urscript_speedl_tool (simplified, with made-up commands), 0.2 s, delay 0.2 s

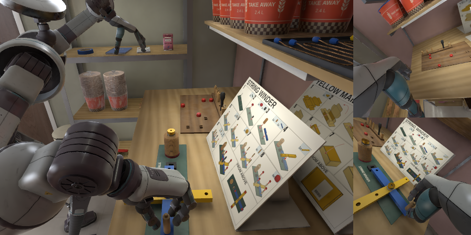R -35 414 308, 0 100 1, 92 0 39, 23, tips 21 36 153, 34 79 155, 9 80 155. L -248 203 1147, 0 100 0, -91 0 -41, 119, tips 21 14 152, 30 -130 154, 6 -130 154. Camera 1406, -1 47 88, 100 2 0

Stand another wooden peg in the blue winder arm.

right: speedl(in_tool([0.000, 0.000, -0.024, 0.00, 0.00, 0.00]), a=5)
right: rq_move(202)
right: set_thumb([0.000, 0.000, 0.000])
right: set_index([0.000, 0.000, 0.000])
right: set_middle([0.000, 0.000, 0.000])
left: speedl(in_tool([0.000, 0.000, 0.000, 0.00, 0.00, 0.00]), a=5)
left: rq_move(0)
left: set_thumb([0.000, 0.000, 0.000])
left: set_index([0.000, 0.000, 0.000])
left: set_middle([0.000, 0.000, 0.000])
